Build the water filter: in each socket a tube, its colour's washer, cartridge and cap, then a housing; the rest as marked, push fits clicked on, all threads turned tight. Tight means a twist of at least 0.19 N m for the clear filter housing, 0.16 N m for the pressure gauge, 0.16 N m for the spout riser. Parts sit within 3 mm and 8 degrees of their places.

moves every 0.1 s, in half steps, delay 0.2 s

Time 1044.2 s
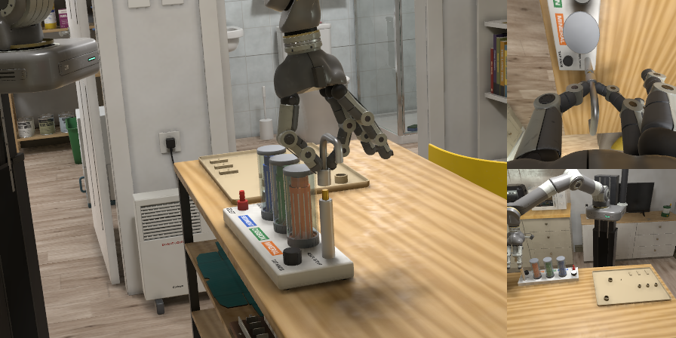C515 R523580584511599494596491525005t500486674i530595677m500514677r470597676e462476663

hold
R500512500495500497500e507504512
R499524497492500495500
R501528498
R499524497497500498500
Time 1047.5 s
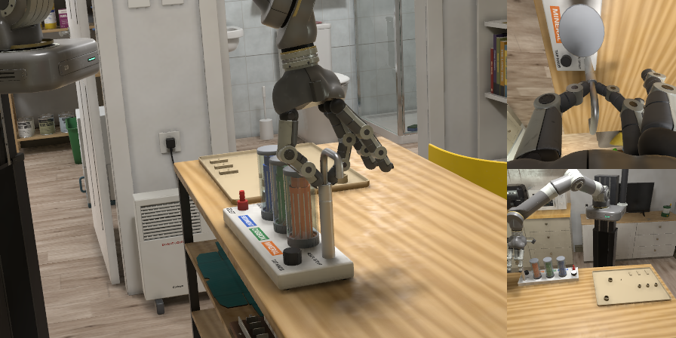C515 R524588583514599490596489526006t500486674i530595677m500515677r470597676e463478664

Rt500497500m500502500
Rt500496500m500503500
Rt500491501i500515492m500506500r500513492
Rt500491501i500521488r500517490
Rt500494501i500520487r500516490
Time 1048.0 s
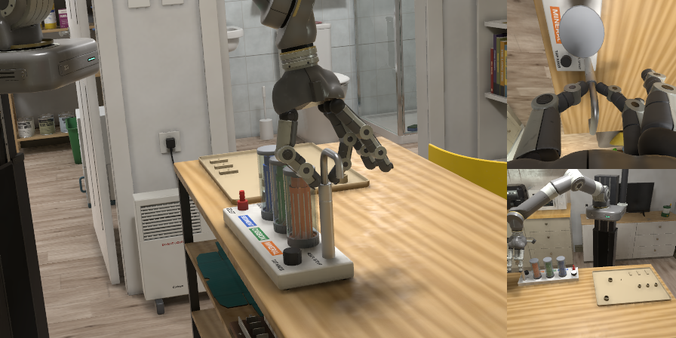C515 R523588584514599490596489526016t500480675i530598675m500520678r470599674e463478664

Ri500515488r500516489
Ri500510492r500512491
Ri500507494
Ri500504497r500503497
Rr500502498
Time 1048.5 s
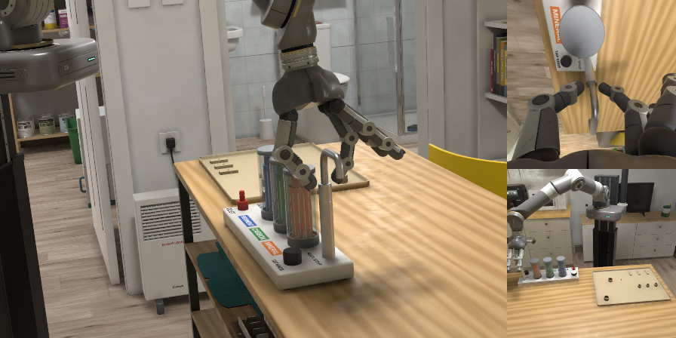C515 R523588584514599490596489526025t500475676i530623659m500523678r470623658e463478664

R500498500r500503497
R500492500
R500482500r500504496
R500476500e500492507
R497470501
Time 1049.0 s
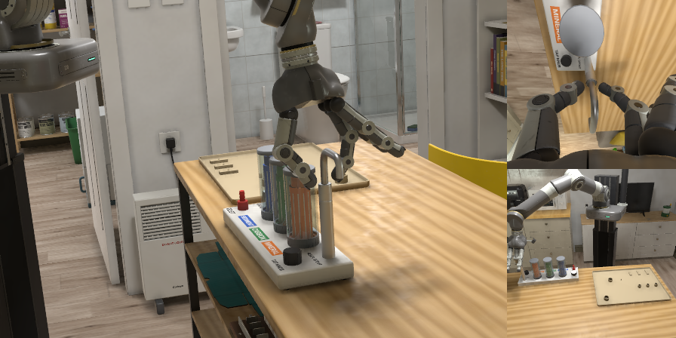C515 R523586584514599490596489526025t500475676i530625657m500523678r470622660e463476665

R499464502r500504496
R496456502r500503497
R494450506
R489448510t500491500m500509500
R484446513t500483500m500517500
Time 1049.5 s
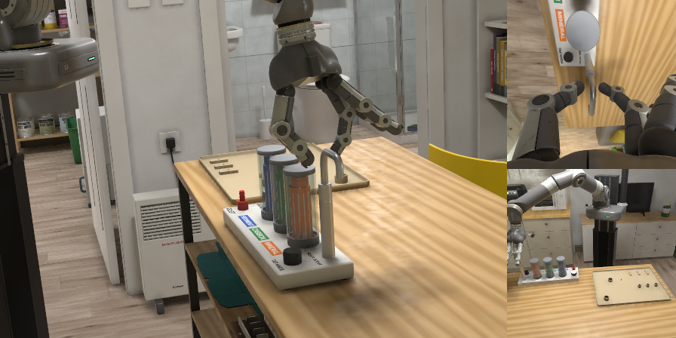C515 R523575584514598490596489526025t500475676i530625657m500523678r470621660e461470667

R480448516t500476500m500524500
R477454516t500479500m500520500r500503497e486466525
R476460518m500512500
R476466518
R478472519r500503497
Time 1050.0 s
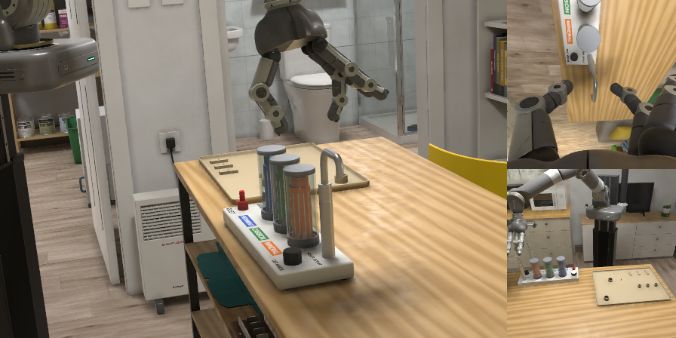C515 R517562588514598490596489526076t500450676i530625657m500549678r470620661e456459673

R480478516
R485482512
R487482508r500503497
R491488506
R496500502r500503497
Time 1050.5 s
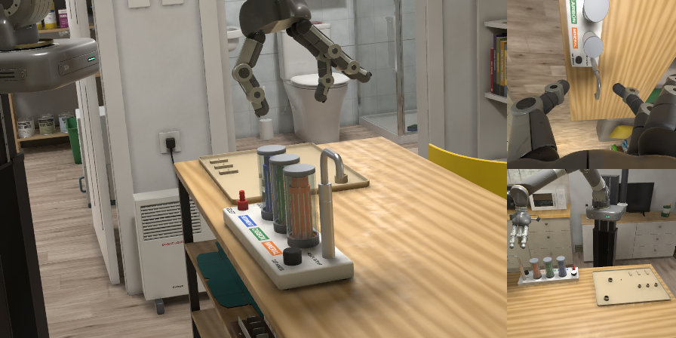C515 R512555592514598490596489526079t500447676i530625657m500550678r470619662e452452678

R500508500r500503497
Rr500503497
hold
Rr500505496
Rr500506495
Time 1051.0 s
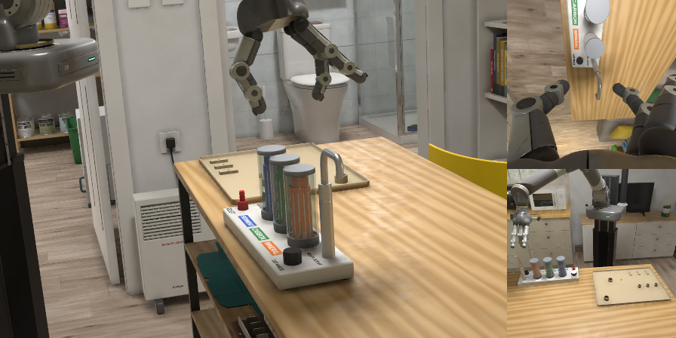C515 R512556593514599490596489526080t500447676i530625657m500550678r470615665e452452678

hold
Rr500505496
Rr500505496
Rr500505496
Rr500504496
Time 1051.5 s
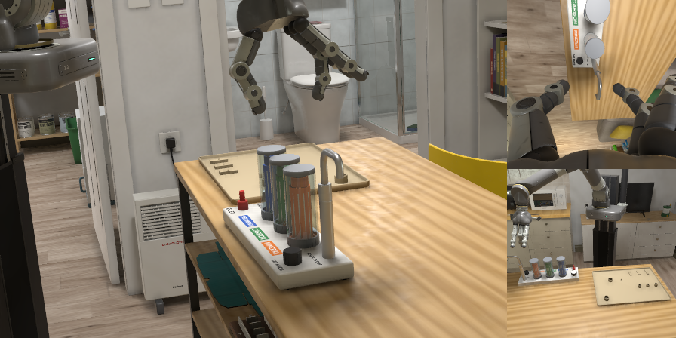C515 R512556593514599490596489526080t500447676i530625657m500550678r470621661e452452678

hold
Rr500503497
Rr500503497
hold
hold
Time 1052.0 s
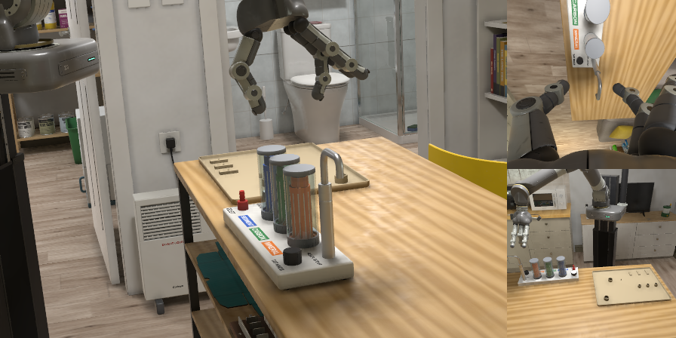C515 R512556593514599490596489526080t500447676i530625657m500550678r470621660e452452678

hold
Rr500503497
hold
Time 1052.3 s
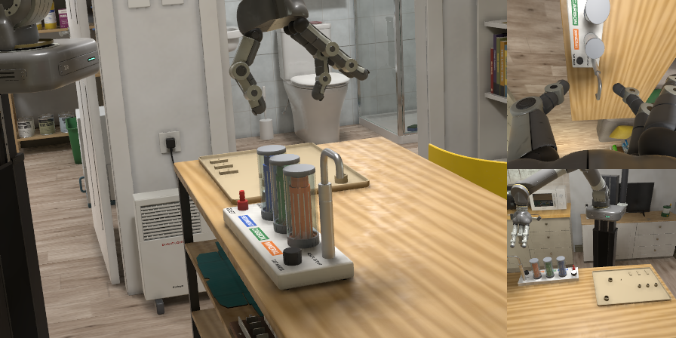C515 R512556593514599490596489526080t500447676i530625657m500550678r470620661e452452678

hold
Rr500503497
hold
Rr500503497
Rr500503497
Rr500503497
hold
Rr500505496
Rr500506495
Rr500505496
Rr500505496
Rr500505496
Rr500505496
hold
hold
Rr500502498
done
